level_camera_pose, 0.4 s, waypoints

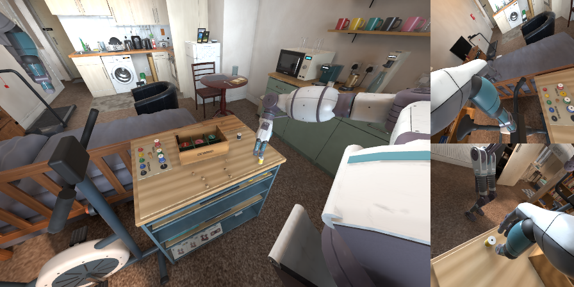R 242 527 568, -2 100 0, -52 -1 -85, 32, tips 21 32 153, 33 84 155, 9 84 155. L -490 128 430, 0 100 0, 73 0 -68, 119, tips 22 14 152, 30 -130 154, 6 -130 154. Camera 619, 0 64 77, 100 0 0
R560632392498600500448499415032t500500500i500500500m500500500 L378532357500600500573500432119t500500500i500500500m500500500

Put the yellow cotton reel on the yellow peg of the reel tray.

R563633392500600500450500414032 L377532357
